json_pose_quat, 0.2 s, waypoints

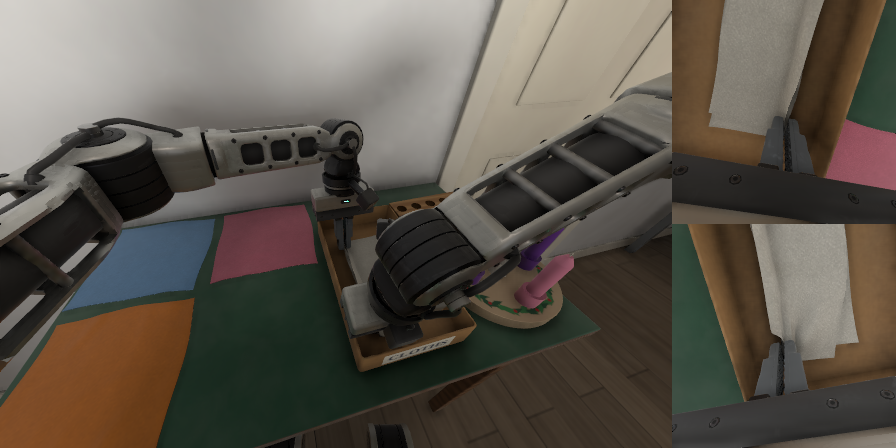R 282 -61 765, 20 5 -98, 26 -97 0, 4. L 457 -16 763, -18 -5 -98, -26 97 0, 5. Base. Head 0 41. Camera 124 0 1107, 75 0 -66, 0 -100 0
{"right": {"position": [0.282, -0.061, 0.765], "rotation": [0.011, -0.987, -0.128, -0.100], "gripper": 0.004}, "left": {"position": [0.457, -0.016, 0.763], "rotation": [0.093, 0.129, -0.987, 0.013], "gripper": 0.005}, "base": [0.000, 0.000, 0.000], "head": [0.001, 0.721]}

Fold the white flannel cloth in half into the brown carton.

{"right": {"position": [0.282, -0.061, 0.763], "rotation": [0.013, -0.988, -0.125, -0.094], "gripper": 0.025}, "left": {"rotation": [0.093, 0.133, -0.987, 0.013], "gripper": 0.025}, "head": [-0.002, 0.720]}
